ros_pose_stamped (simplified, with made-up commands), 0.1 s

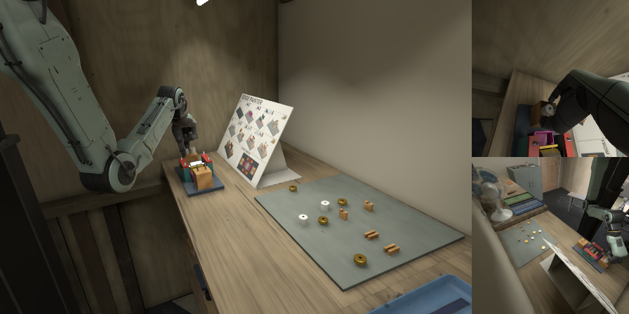R 250 530 926, 4 3 -100, 15 99 4, 22, tips 20 26 149, 20 85 150, 8 50 86, -13 49 78. Base. Camera 383 -501 1277, 6 93 -37, 99 -9 -7
pose: {position: {x: 0.2501, y: 0.5299, z: 0.9265}, orientation: {x: 0.075, y: 0.997, z: 0.017, w: 0.017}}
gripper: {position: 0.0224}
thumb: {thumb_x: 0.0199, thumb_y: 0.0264, thumb_z: 0.1487}
index: {index_x: 0.0199, index_y: 0.0852, index_z: 0.1499}
middle: {middle_x: 0.0084, middle_y: 0.0505, middle_z: 0.0860}
ring: {ring_x: -0.0134, ring_y: 0.0488, ring_z: 0.0783}
base: {forward: 0.0000, left: 0.0000, turn_left: 0.000}

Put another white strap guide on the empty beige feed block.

pose: {position: {x: 0.2501, y: 0.5300, z: 0.9266}, orientation: {x: 0.075, y: 0.997, z: 0.017, w: 0.017}}
gripper: {position: 0.0223}
thumb: {thumb_x: 0.0199, thumb_y: 0.0265, thumb_z: 0.1487}
index: {index_x: 0.0200, index_y: 0.0843, index_z: 0.1500}
middle: {middle_x: 0.0084, middle_y: 0.0515, middle_z: 0.0886}
ring: {ring_x: -0.0134, ring_y: 0.0489, ring_z: 0.0786}
base: {forward: 0.0000, left: -0.0001, turn_left: 0.000}
